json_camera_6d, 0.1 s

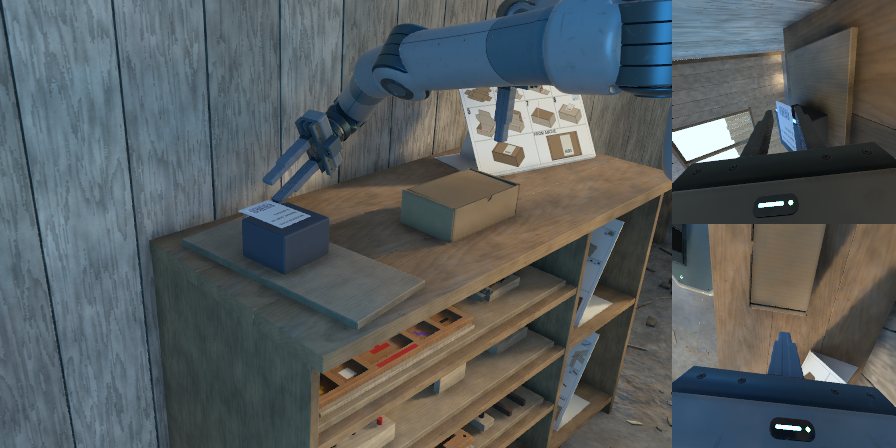R 370 -197 1513, -2 91 41, -67 -32 67, 0. L -116 -69 1300, -59 68 -44, 27 68 68, 40. Base. Camera 583, 3 -91 -41
{"right": {"position": [0.370, -0.197, 1.513], "rotation": [-0.739, 0.260, -0.622, -0.673, -0.317, 0.668], "gripper": 0.000}, "left": {"position": [-0.116, -0.069, 1.300], "rotation": [-0.759, -0.283, 0.586, 0.271, 0.681, 0.681], "gripper": 0.040}, "base": [0.000, 0.000, 0.000]}

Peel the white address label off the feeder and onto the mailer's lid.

{"right": {"position": [0.370, -0.197, 1.513], "rotation": [-0.739, 0.260, -0.622, -0.673, -0.316, 0.668], "gripper": 0.000}, "left": {"position": [-0.128, -0.057, 1.295], "rotation": [-0.760, -0.283, 0.586, 0.271, 0.681, 0.680], "gripper": 0.040}, "base": [0.000, 0.000, 0.000]}
